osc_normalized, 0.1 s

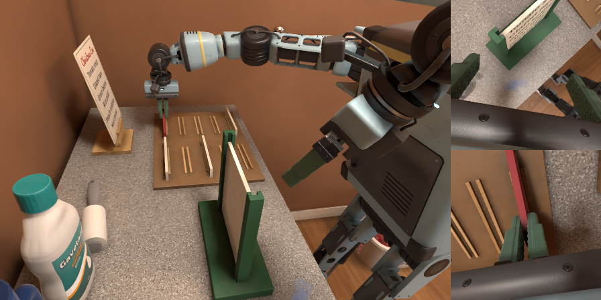R 600 -480 75, -1 -1 -100, 100 -1 -1, 7. L 394 166 325, 27 -39 -88, -82 -58 1, 110. Base. Camera 604 456 550, -21 -80 -56, -98 21 7

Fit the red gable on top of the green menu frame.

[-0.013, 0.033, 0.090, 0.000, 0.000, 0.000, 1.00, 0.000, 0.000, 0.000, 0.000, 0.000, 0.000, -1.00, 0.000, 0.000, 0.000]
